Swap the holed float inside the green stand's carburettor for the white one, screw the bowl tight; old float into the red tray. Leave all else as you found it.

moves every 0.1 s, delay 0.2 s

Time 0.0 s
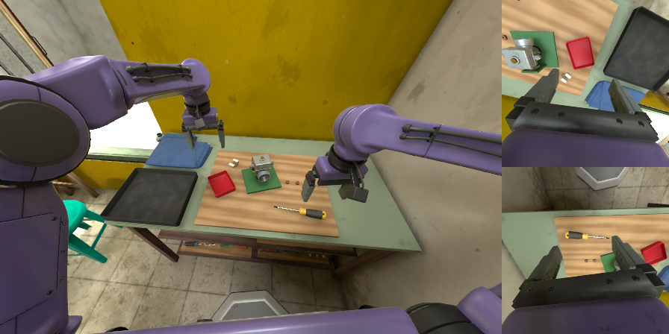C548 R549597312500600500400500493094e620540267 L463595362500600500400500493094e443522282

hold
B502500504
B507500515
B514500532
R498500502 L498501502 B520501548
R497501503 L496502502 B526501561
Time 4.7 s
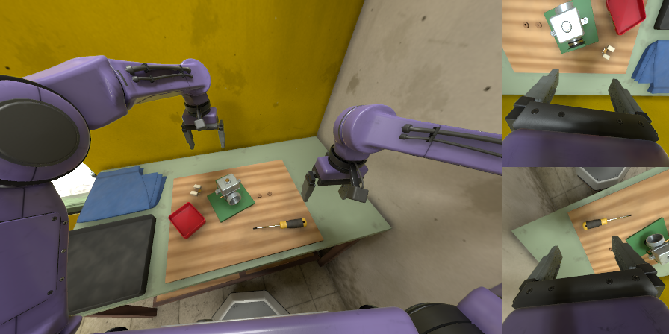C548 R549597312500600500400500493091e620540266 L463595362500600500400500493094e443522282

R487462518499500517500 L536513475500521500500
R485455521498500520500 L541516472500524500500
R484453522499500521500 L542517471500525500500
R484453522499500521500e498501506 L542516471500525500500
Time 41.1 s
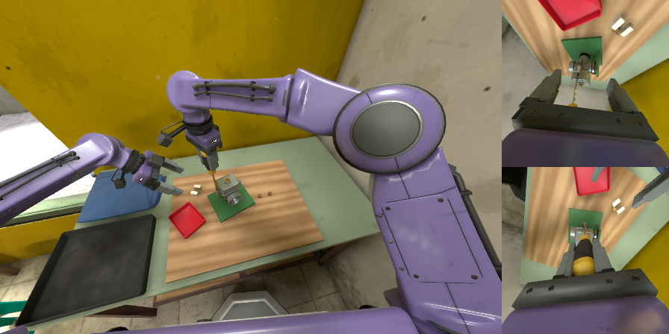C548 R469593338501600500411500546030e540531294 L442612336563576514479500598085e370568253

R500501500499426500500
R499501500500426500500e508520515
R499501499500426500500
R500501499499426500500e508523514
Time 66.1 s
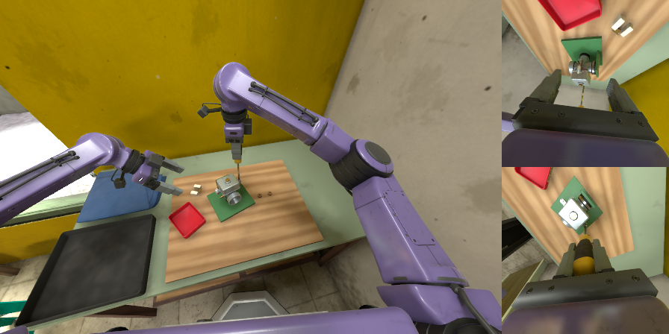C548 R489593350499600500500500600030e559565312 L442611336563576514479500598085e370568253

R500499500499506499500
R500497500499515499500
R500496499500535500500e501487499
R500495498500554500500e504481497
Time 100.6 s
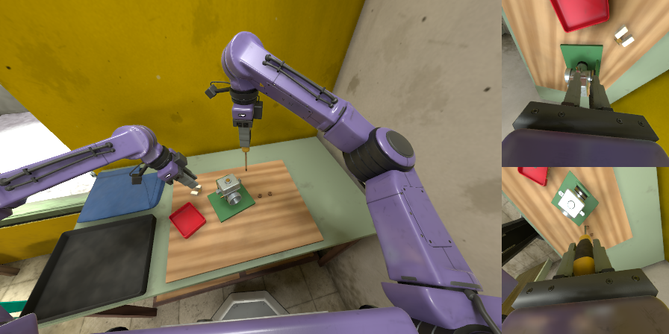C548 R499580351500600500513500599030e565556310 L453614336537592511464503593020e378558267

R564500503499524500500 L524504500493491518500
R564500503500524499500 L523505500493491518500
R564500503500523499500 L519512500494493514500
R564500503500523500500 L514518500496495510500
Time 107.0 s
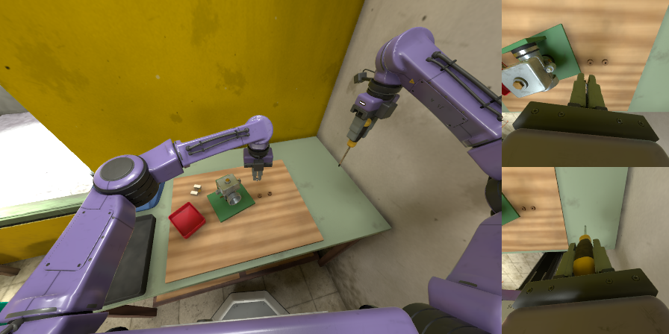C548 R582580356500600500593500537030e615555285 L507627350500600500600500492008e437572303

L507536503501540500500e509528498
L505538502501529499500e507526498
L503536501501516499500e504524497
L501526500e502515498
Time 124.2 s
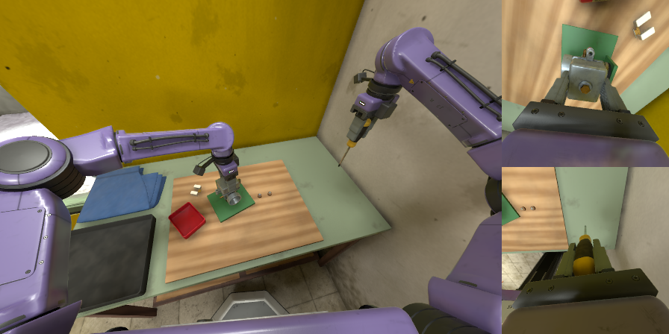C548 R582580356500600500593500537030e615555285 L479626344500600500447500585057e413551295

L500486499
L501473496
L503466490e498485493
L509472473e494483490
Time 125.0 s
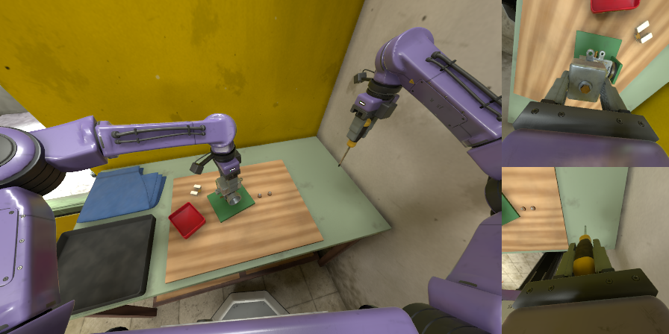C548 R582580356500600499593500537030e615555285 L483615331500600500447500585057e411543290

L517514446e505492497
L513530457499499500500e507502504
L510544468e510512511
L507556478e512521516
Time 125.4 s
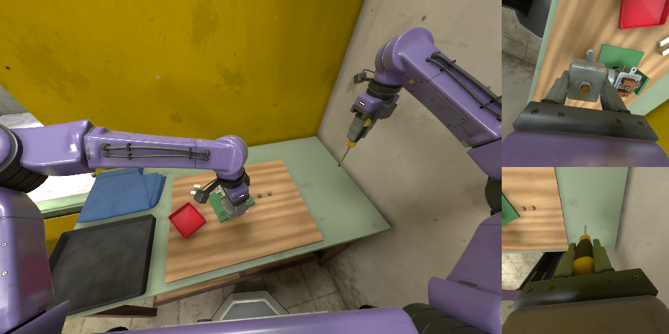C548 R582580356500600500593500537030e615555285 L489619312500600500447500585057e412539289

L505559485e513525517
L503553490e511524515
L501541495e509521511
L500525498
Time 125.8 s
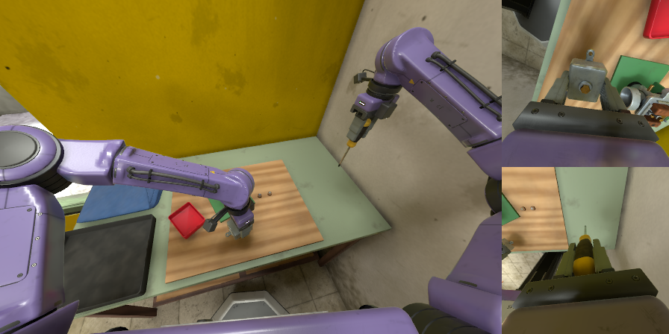C548 R582580355500600500593500537030e615555285 L491637306500600499446500584057e416545293

L500512500
hold
hold
hold
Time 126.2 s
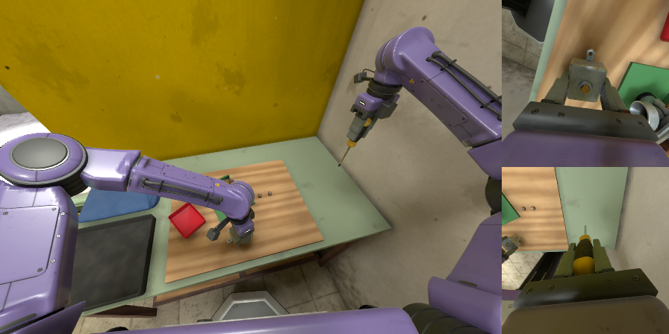C548 R582580356500600500593500537030e615555285 L491645306500600500446500584057e418550296

L499502500
L499505500
L499511499500501500500
L500516499
L500517500
L500514500
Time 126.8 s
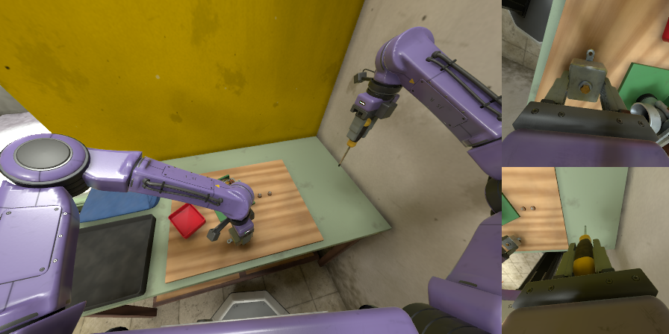C548 R582580356500600500593500537030e615555285 L491648305500600500447500585057e419552297

L500509500
L500505499
hold
hold
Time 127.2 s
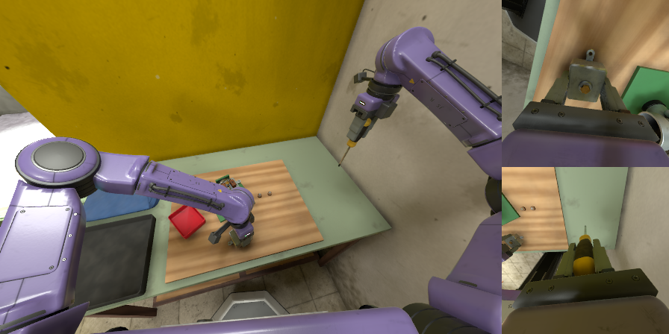C548 R582580355500600500593500537030e615555285 L491653305500600500447500585057e420554298

L499500500
hold
hold
hold
L500500500500500500520
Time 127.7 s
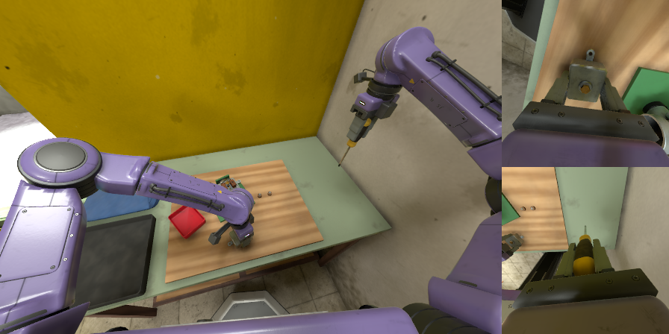C548 R582580356500600500593500537030e615555285 L491653306500600500447500585057e420554298

hold
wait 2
L500499500
L500495500e497498499
L500488500e497496498
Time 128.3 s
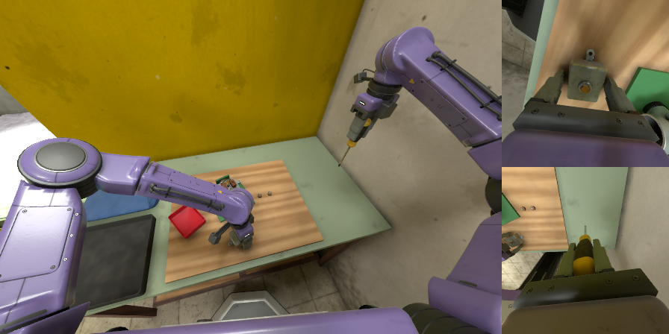C548 R582580356500600500593500537030e615555285 L491653306500600500447500585077e420554298

L500480499e495491496
L500473499e494486494
L500469499e494483492
L500469500e495484492
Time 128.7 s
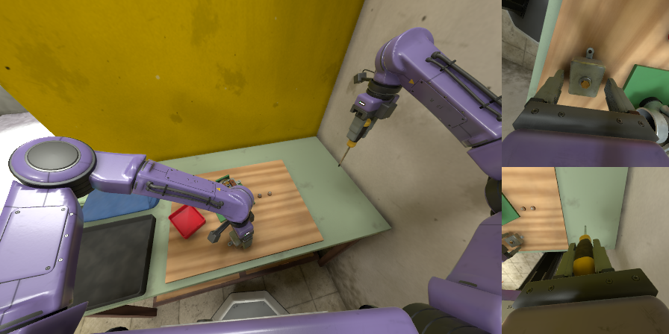C548 R582580355500600500593500537030e615555285 L491648305500600500447500585077e418552297

L500473500500502500500e496487493
L500475500500505500490e496490494
L499469501500511500500e493489492
L498462503500516500500e490487490
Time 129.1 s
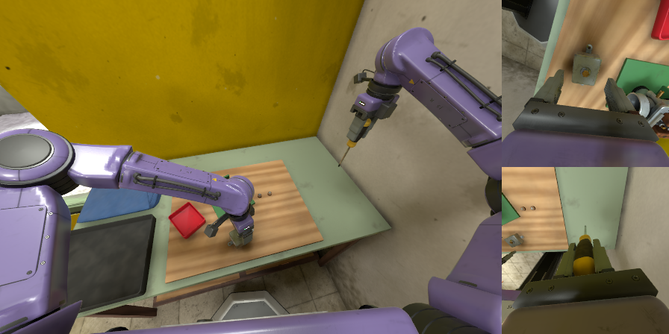C548 R582580356500600500593500537030e615555285 L491637306500600500449500586077e416547294

L498462507500521500500e490492492
L497468510500523501500e491497495
L496475513500524501500e492502498
L495479514500524500500e492504498
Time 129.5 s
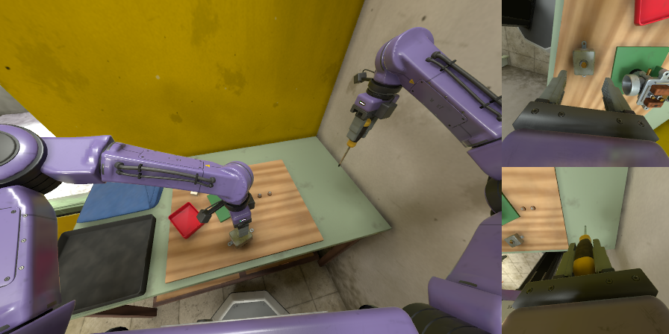C548 R582580356500600500593500537030e615555285 L491625308500600500470500595067e412543292

L495484516500524500500e493506500
L494488518500524500500e494509501
L493493521500524500500e495511503
L492497523500524500500e496514504
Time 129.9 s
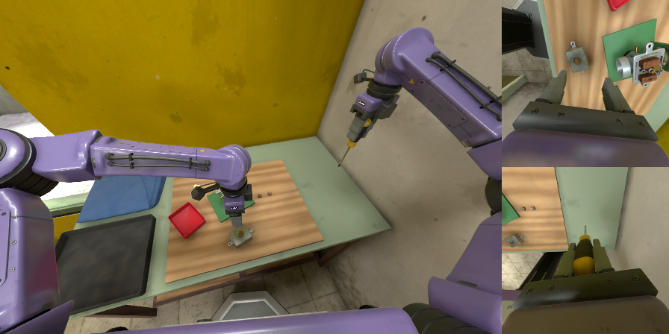C548 R582580356500600500593500537030e615555285 L489618313500600500499500600067e410545291

L492500524500523500500e496514504
L492500525500523500500e497515504
L492500525500524500500e497515504
L492500525500524500500e499515505
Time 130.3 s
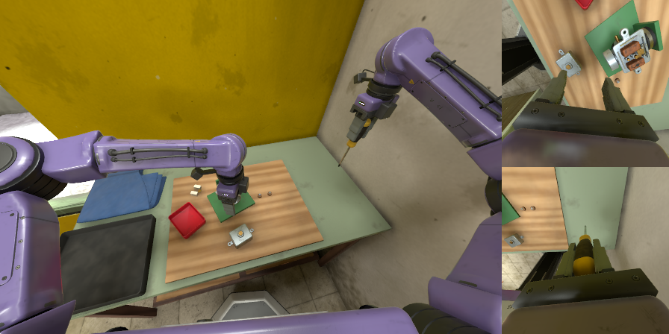C548 R582580355500600500593500537030e615555285 L486617321500600500528500596067e408550292

L492500525501524500500e499513504
L492500525501524500500e500513504
L492500525501524500500e501513504
L492500525500524500500e502512504
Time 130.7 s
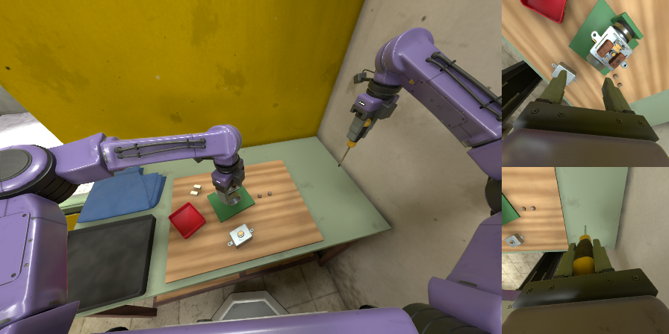C548 R582580355500600500593500537030e615555285 L483618330500600500555500584067e408555294

L492500524500524500500e502513504
L492500523500523500500e504513505
L493500519501519500500
L495500514501515500500
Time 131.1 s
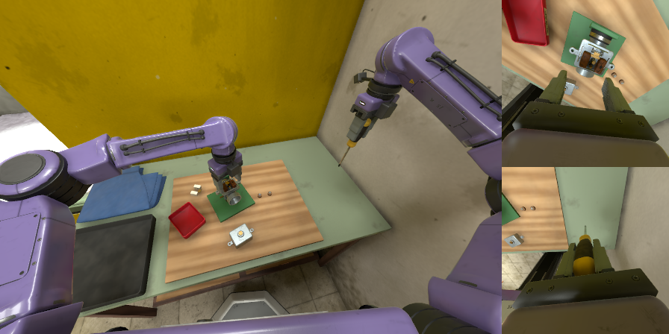C548 R582580355500600500593500537030e615555285 L481617339500600499577500564067e409560295

L497500508
L499499504
hold
L500500501500500500500
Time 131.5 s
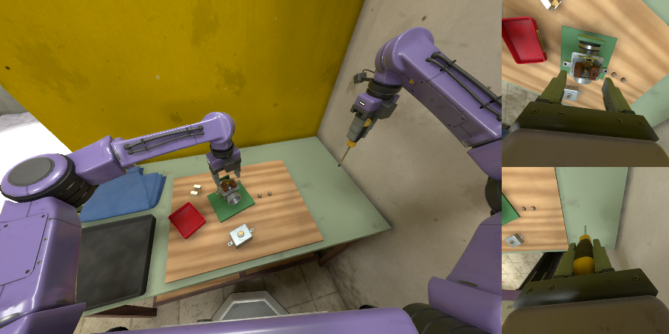C548 R582580356500600500593500537030e615555285 L479618343500600500585500553067e409562296

hold
hold
hold
L500508499
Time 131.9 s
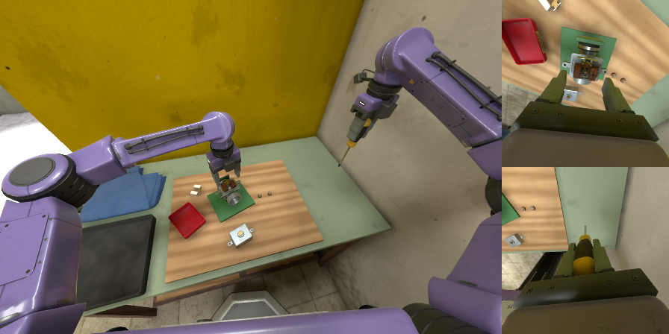C548 R582580356500600500593500537030e615555285 L479618343500600500585500553067e409562296

L500516499
L499524499
L499524500e500513502
L499519500e500513502
L500512500
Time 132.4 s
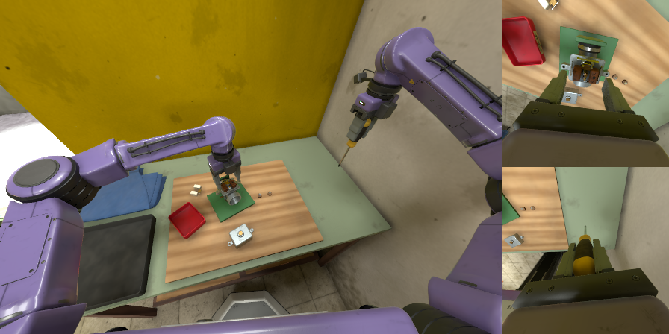C548 R582580356500600500593500537030e615555285 L479623343500600500585500553067e409565297

hold
hold
hold
L500500500500500500497
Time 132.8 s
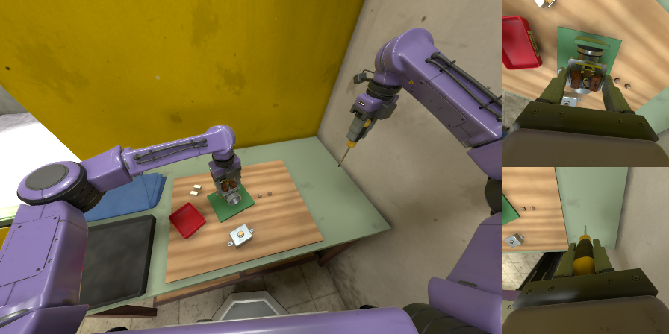C548 R582580356500600500593500537030e615555285 L479628343500600500585500553067e409568297

hold
L500500500500500500497
hold
L500500500500500500497
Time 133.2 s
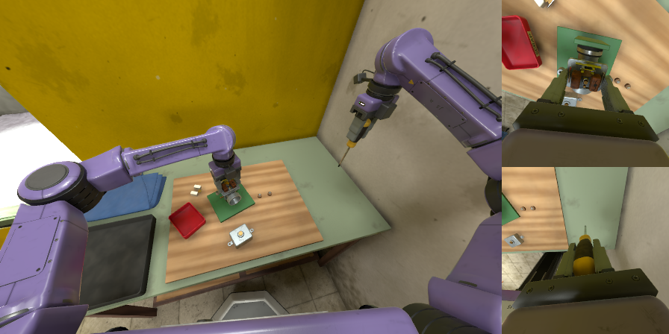C548 R582580355500600500593500537030e615555285 L479628343500600500585500553061e409568297

hold
L500500500500500500497
hold
L500499499500500500497
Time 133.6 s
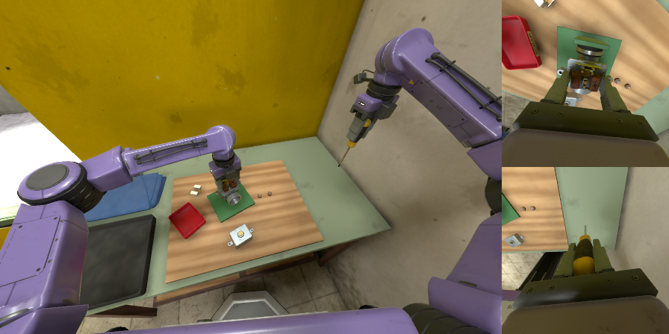C548 R582580356500600500593500537030e615555285 L479628343500600500585500553055e409568297

hold
L500500499500500500497
L500500500
hold
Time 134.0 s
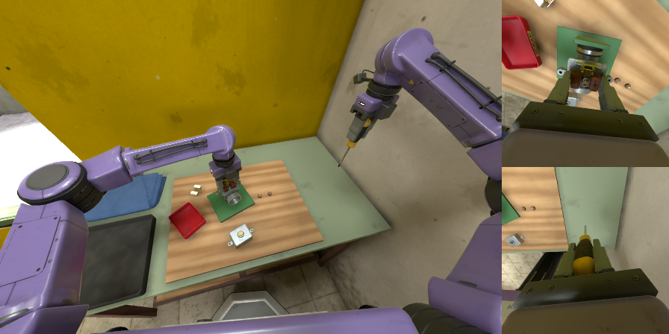C548 R582580356500600500593500537030e615555285 L479628343500600500585500553050e409567297

hold
L500493500
L499485499
L495475497500497500500
L490472495500493500500
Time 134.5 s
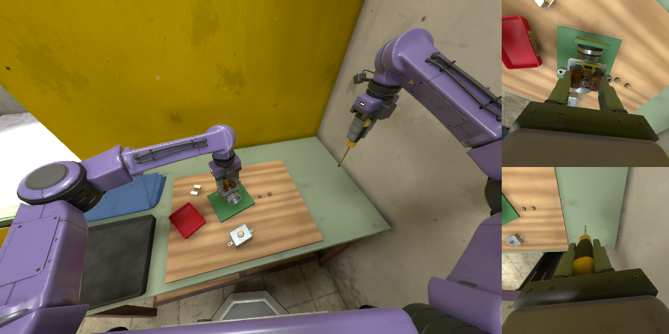C548 R582580355500600500593500537030e615555285 L479626343500600500585500553051e409566297

L483479490500487500500
L477490487500482500500e478493487
L473499484500479500500
L471501484500478500500
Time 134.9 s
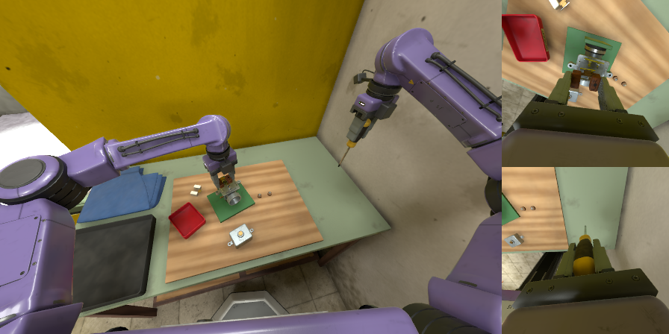C548 R582580356500600500593500537030e615555285 L474618340500600500577500564051e404561293

L471501484500478500500
L471500484499478500500
L472500484499478501500
L472501484499478501500
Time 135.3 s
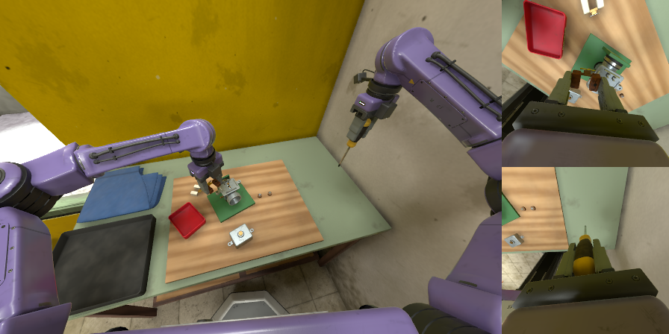C548 R582580356500600500593500537030e615555285 L464618335500600501557499582051e395559287

L472501484500479500500e478499479
L472502485500479500500e478501478
L474506486500479500500e479505479
L477511487500478500500
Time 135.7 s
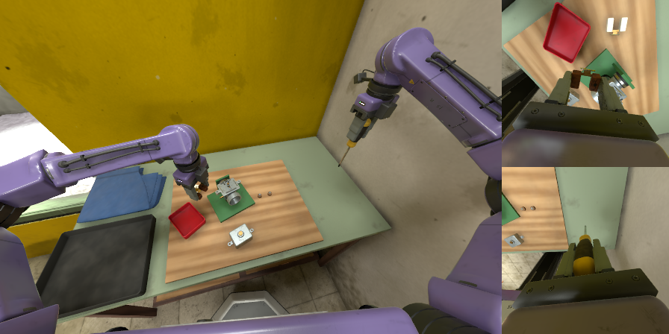C548 R582580356500600500593500537030e615555285 L454619329500600501533499594051e387558279

L481518489500478500500
L484523491500478500500
L485527492499478501500
L486528492499478501500
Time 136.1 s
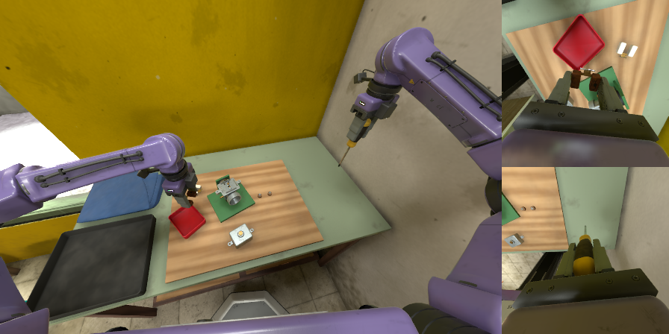C548 R582580356500600500593500537030e615555285 L447624325500600501507499600051e381560273

L486528492500478500500
L486529492500479500500
L489531494500484500500
L492531496500489500500e497513498
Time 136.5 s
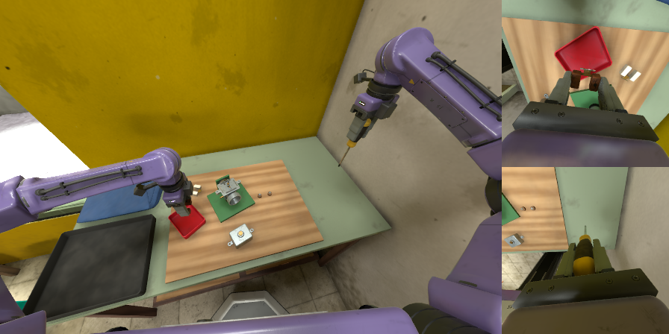C548 R582580355500600500593500537030e615555285 L442634322500600500480500598051e378563270

L497523498e498512500
L498513499
L500503500500499500500
hold
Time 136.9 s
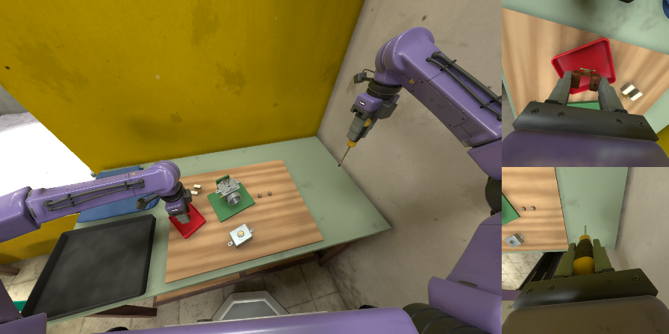C548 R582580355500600500593500537030e615555285 L440643321500600500471500596051e378567269

hold
hold
L500503500500501500500
L500507500
L499514499
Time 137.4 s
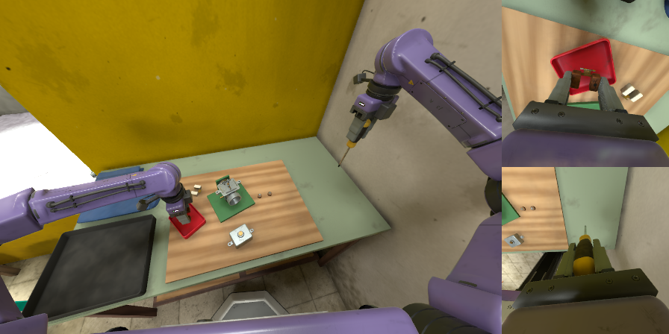C548 R582580355500600500593500537030e615555285 L440644321499600500470500595051e378567270

L499519500
L500521500
L500520500
L500514500
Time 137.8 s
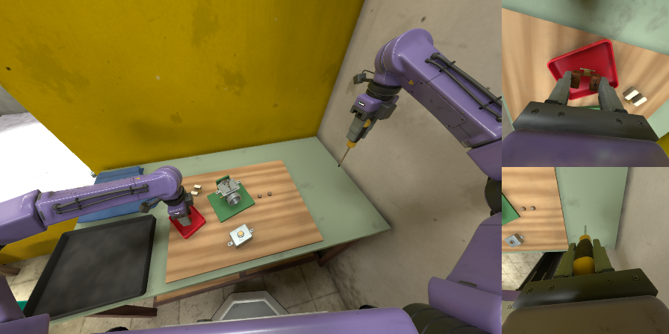C548 R582580356500600500593500537030e615555285 L440650321499600500471500596051e378569271

L500509500
hold
hold
hold
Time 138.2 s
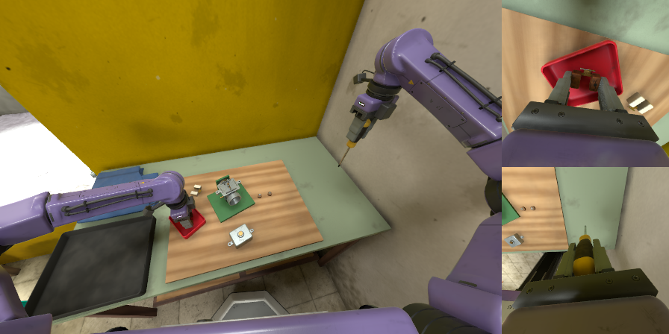C548 R582580356500600500593500537030e615555285 L440653322499600500471500596051e379570272

L500500500
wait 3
L500500500500500500510
hold
hold
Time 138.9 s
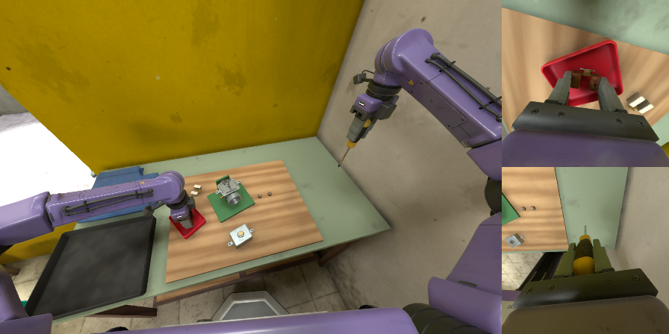C548 R582580356500600500593500537030e615555285 L440653321500600500471500596052e379570272

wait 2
L500496500
L500491499
L500480500
L500470502500501500507
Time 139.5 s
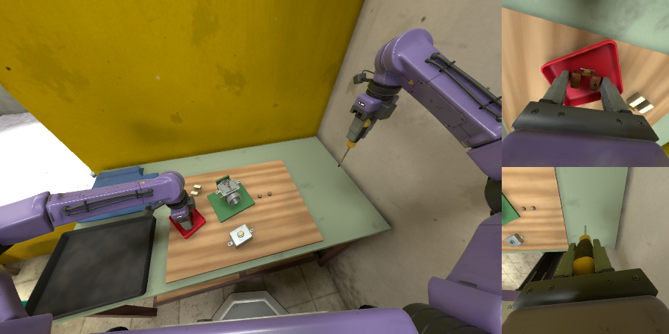C548 R582580356500600500593500537030e615555285 L440653321499600500471500596061e379570272

L499469515501506500500
L500475529500512500500
L500484542500518500500e515498520
L500488548500520500500e518500523
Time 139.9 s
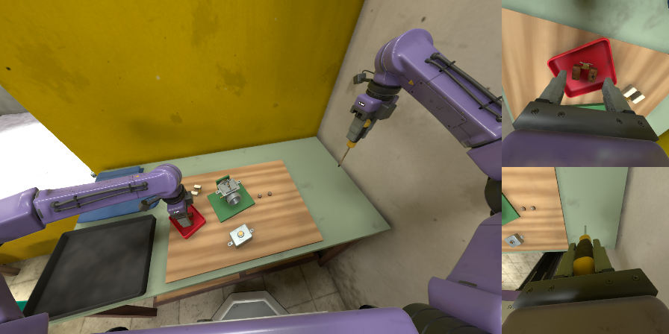C548 R582580356500600500593500537030e615555285 L440643324500600501474499597068e379566272

L500490550500520500500e520502524
L499489549500520500500e522504525
L499492547500519500500
L499496544501518500500
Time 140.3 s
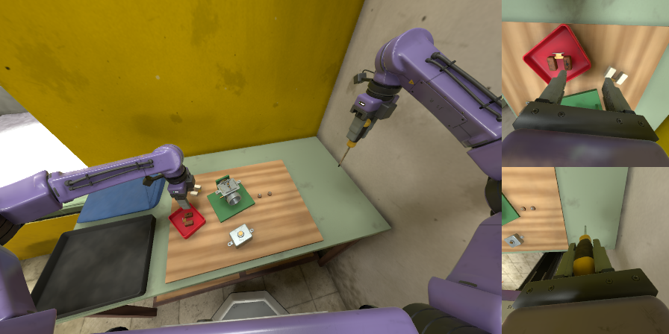C548 R582580355500600500593500537030e615555285 L440639340500600500498500600068e386566280

L500508532501513500500
L500518519501508500500
L499520506
L499513501
